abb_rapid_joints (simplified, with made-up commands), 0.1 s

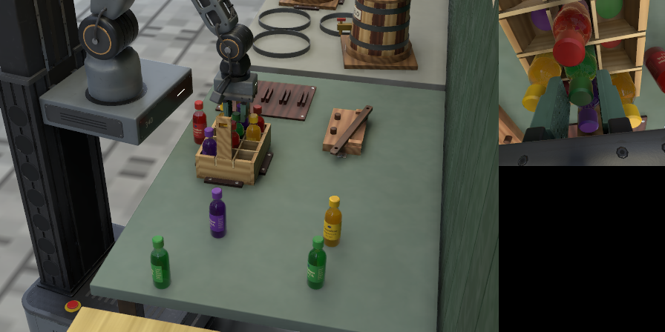R joints -3 17 132 0 31 -97, 392 16 125, 0 0 -100, -99 -16 0, 29. Torso joints 529. Base. Camera 1018 -1358 993, -33 76 -56, 92 39 -1
MoveAbsJ [-2.7,17.0,131.6,0.0,31.4,-96.7], v10, fine, tool0;
g_MoveTo 29.2;
Set_torso [528.9];
Set_base [0.0,0.0,0.0];

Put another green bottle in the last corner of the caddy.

MoveAbsJ [-2.2,14.0,130.0,-1.3,36.0,-96.5], v200, fine, tool0;
